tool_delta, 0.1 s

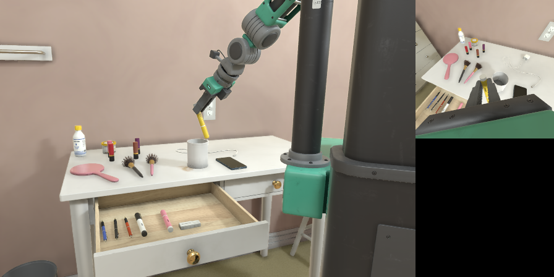R -28 117 1008, -50 68 53, 60 -17 78, 15. Camera 1120, 0 21 98, 100 -1 0

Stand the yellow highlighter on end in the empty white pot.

R511523516496510509485
